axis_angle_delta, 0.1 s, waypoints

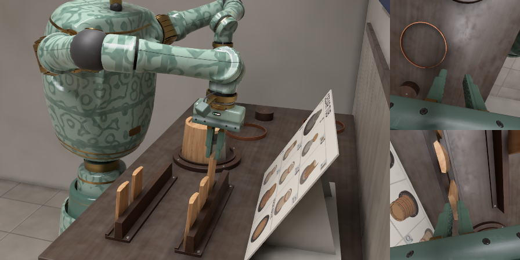R 582 -233 147, -10 -3 -100, -96 -25 10, 11. L 338 247 157, -1 0 -100, -96 -26 1, 30. Base. Camera 1056 -1100 586, -48 80 -36, 85 52 2

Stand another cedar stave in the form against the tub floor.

right position: -5.0 6.3 7.2; rotation: 0.00 -0.01 -1.00 11.1; gripper: 0.9
left position: 0.0 0.0 0.0
base: 0.0 0.0 0.1
